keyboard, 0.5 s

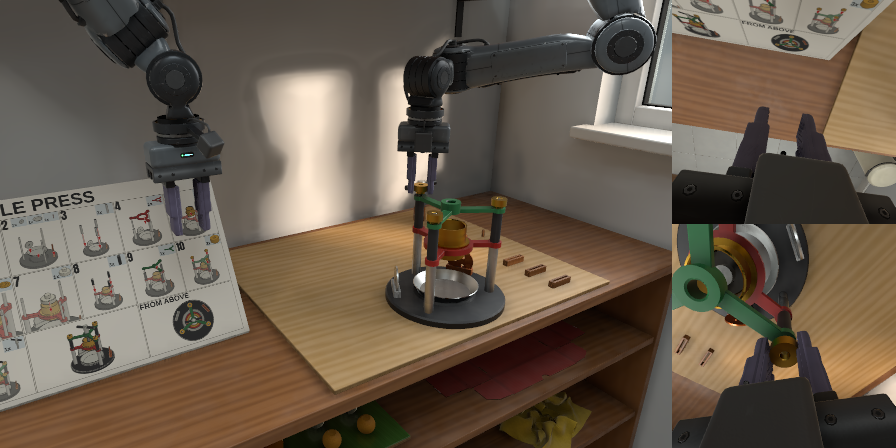R 165 291 966, 0 100 1, -98 0 18, 27. L -218 267 709, 0 100 0, 86 0 51, 30. Base. Camera 505, 0 36 93, 100 1 0

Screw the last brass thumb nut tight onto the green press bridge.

R> d1 s1 e62 x27
